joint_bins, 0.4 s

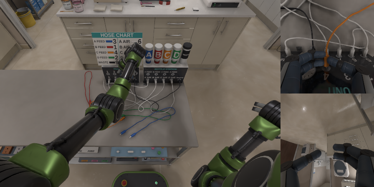R joints 46 3 135 -25 -84 -107, 411 -585 1060, 61 -32 -72, 41 91 -5, 26, tips 0 -22 129, 12 21 131, -12 21 130. L joints -18 49 51 -41 -104 -85, 715 84 938, 4 0 -100, 10 99 0, 3, tips 0 8 126, 12 -12 130, -12 -13 131. Torso joints 620. Base. Head 0 54. Camera 106 -2 1616, 58 0 -81, 0 -100 0

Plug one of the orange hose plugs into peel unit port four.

127 129 127 127 128 129 53 128 128 128 128 128 128 128 128 128 129 143 98 130 140 136 0 128 128 128 128 128 128 128 128 128 128 128 128 128 128 128
